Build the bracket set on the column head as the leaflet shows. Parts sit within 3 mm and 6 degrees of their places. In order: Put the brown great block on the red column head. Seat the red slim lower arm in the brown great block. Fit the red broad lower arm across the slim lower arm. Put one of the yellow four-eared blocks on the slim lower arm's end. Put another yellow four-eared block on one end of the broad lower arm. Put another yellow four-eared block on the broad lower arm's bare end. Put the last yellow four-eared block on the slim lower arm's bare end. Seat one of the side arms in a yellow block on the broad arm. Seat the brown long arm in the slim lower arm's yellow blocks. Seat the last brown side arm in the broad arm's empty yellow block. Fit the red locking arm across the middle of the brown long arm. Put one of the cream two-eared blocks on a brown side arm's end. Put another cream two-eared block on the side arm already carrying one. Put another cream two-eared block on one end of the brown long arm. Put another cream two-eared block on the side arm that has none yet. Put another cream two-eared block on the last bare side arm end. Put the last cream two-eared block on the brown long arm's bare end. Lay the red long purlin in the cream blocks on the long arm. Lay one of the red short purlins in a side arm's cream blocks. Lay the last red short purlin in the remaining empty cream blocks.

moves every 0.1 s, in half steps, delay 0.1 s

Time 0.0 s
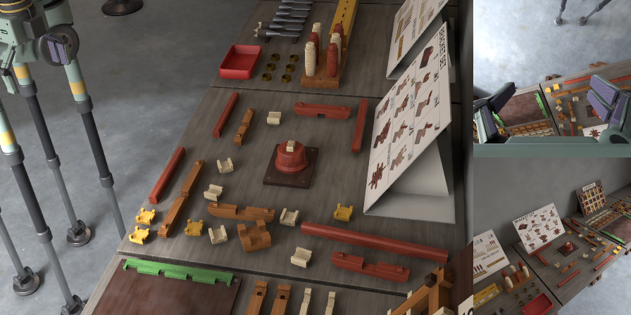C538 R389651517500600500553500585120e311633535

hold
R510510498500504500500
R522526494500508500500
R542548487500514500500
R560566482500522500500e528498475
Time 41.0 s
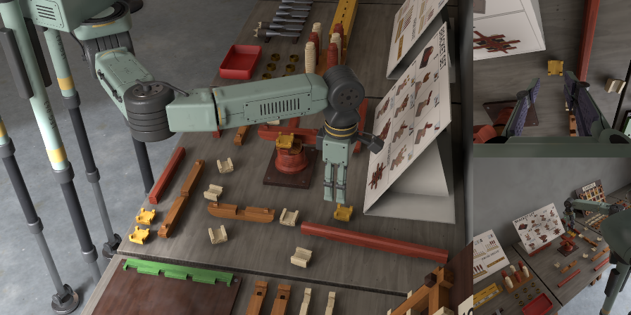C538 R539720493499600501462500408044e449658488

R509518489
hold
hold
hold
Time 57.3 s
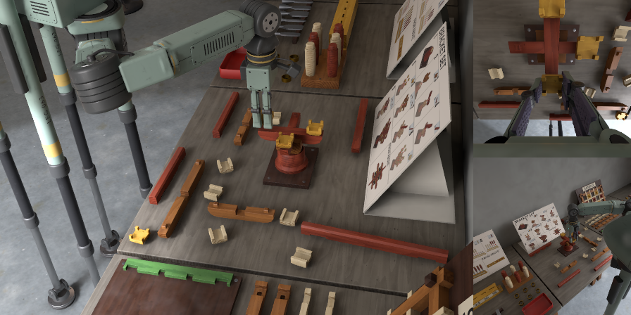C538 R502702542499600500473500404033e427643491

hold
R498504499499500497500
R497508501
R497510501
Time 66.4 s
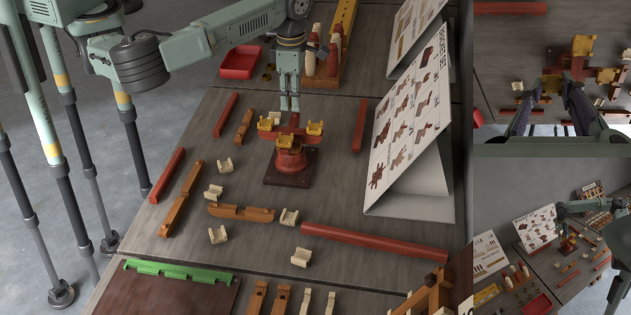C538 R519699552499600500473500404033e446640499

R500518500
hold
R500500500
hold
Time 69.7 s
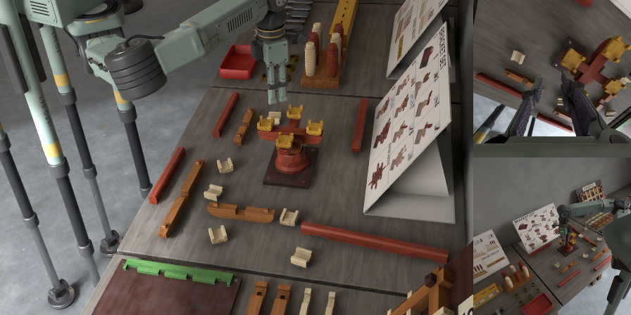C538 R507696560501600499533499406032e443643497

R471514518499462502500
R473522519499462502500
R472530521502462501500
R472536521502462501500
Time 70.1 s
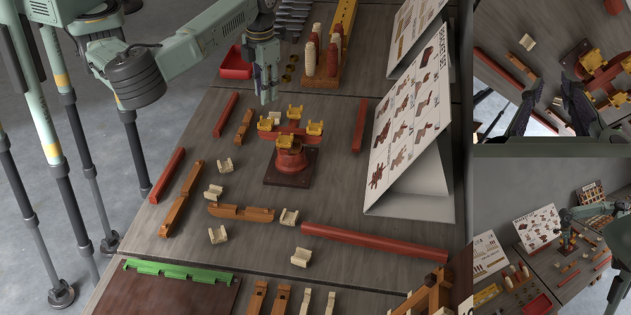C538 R502699564500600499555499417032e443645496

R471540518500460500500
R473542519500460500500
R473542519500462500500
R470544520500460500500
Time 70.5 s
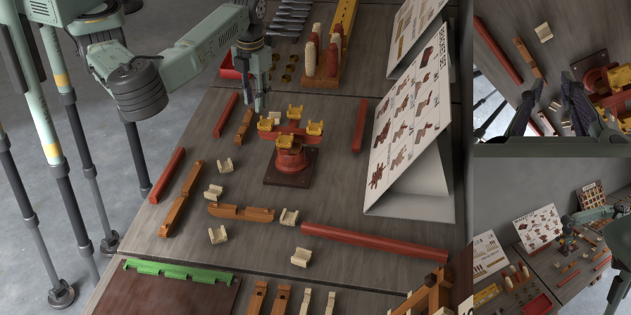C538 R496707568501600500577499436032e443651495

R470542520500462500500
R473540519502464501500
R475536518502466501500
R480528511499474502500
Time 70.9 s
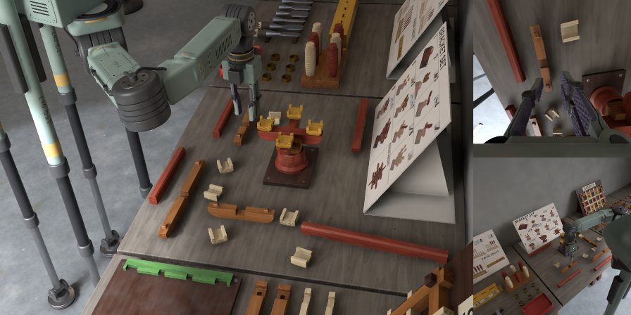C538 R489717572500600500593500463032e444658494

R488518508500482500500
R494508504500492500500
hold
R500500500
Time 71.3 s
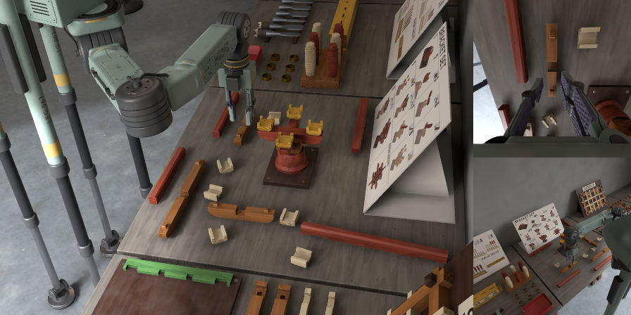C538 R486721574500600500596500474032e444659494

hold
R500502500
R500514500
R500528500
R500536500
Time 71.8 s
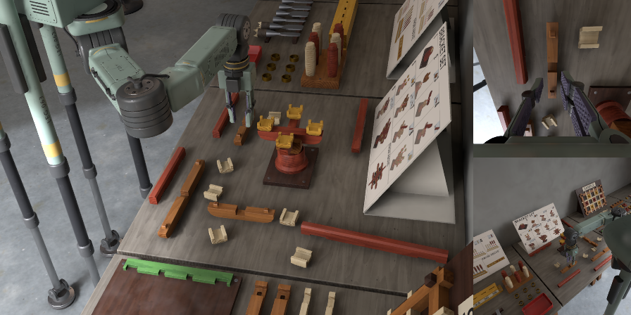C538 R486724574500600500596500473032e444660494

R500538500e501524498
R498532499e499524497
R498522499
R501510498
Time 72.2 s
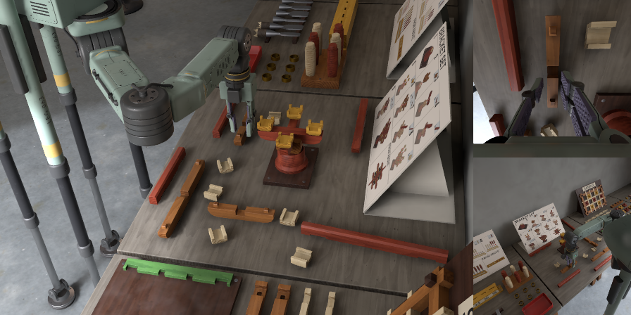C538 R486730574500600500596500473032e445665494

R500504500
hold
R500500500500500500468
hold
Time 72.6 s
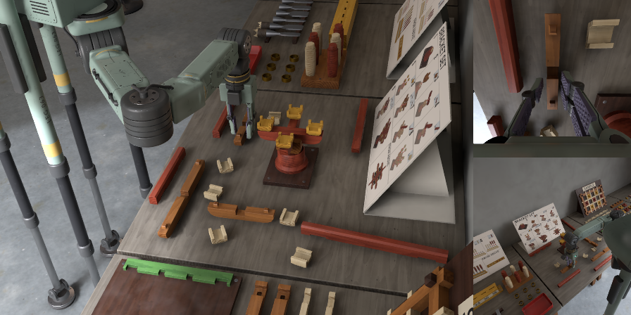C538 R486731574500600500596500473031e445665494

hold
hold
hold
hold
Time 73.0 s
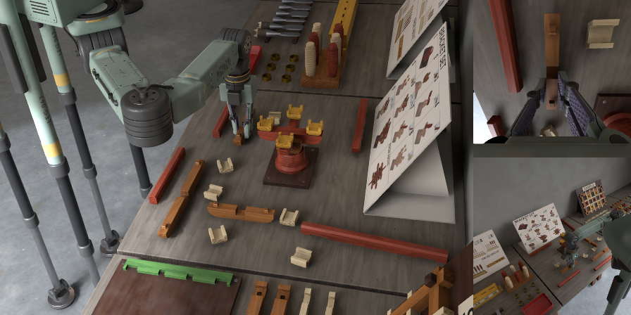C538 R486731574500600500596500473019e445665494

hold
hold
hold
hold
R500486500
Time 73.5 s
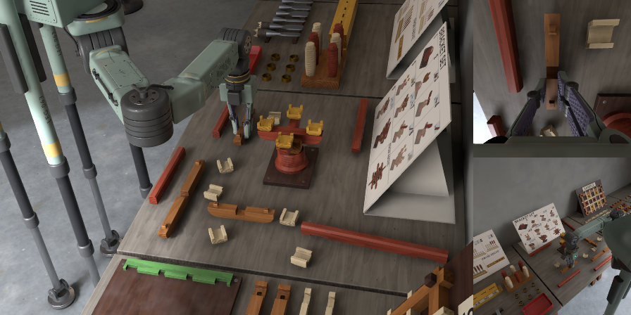C538 R486731574500600500596500473019e445665494

R502472496
R506452485
R512436471
R515422459
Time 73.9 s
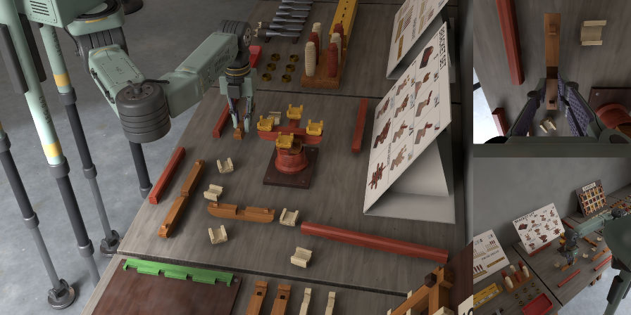C538 R488721571500600500596500473019e442660493

R516416452
R519414449
R520416448
R524424438
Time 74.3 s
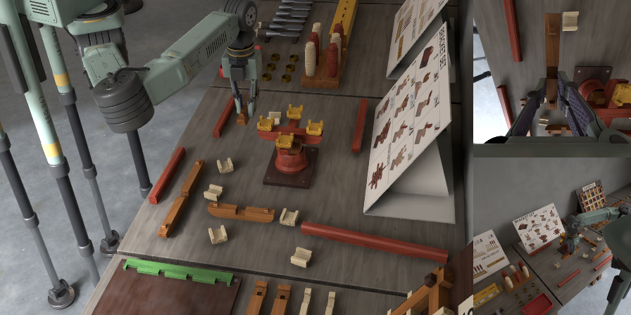C538 R491705562500600500596500473019e435654491

R526434428e464466498
R529458421e460464498
R530480419e467480497
R527496431
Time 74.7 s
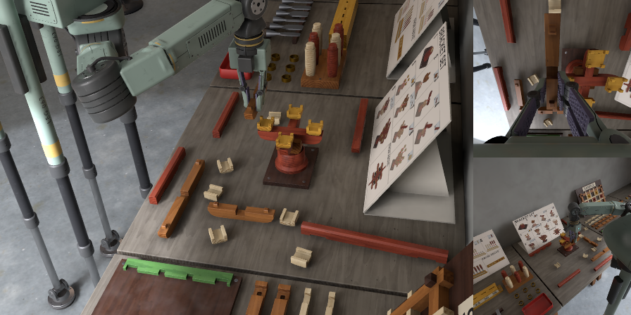C538 R497694546500600500596500473019e428647491

R519504449
R511510470
R505514487
hold
